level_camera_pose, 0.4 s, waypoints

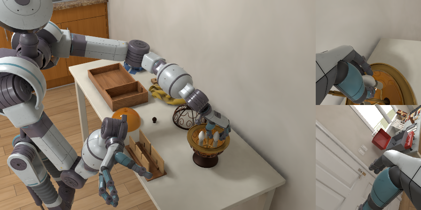R -64 900 783, 69 25 -68, -70 0 -71, 119, tips 21 -14 152, 30 130 154, 6 130 155. L 317 1197 1375, 0 99 16, -100 0 1, 28, tips 21 -35 152, 34 -82 154, 8 -83 154. Base. Camera 1379, 1 59 80, 100 -2 0
R484725446569525432430500429119t500500500i500500500m500500500 L579799594500599516400500501028t500500500i500500500m500500500 B500500500

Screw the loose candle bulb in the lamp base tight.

R484725445 L580799593486598511433499426030t500502501i500499500m501501500
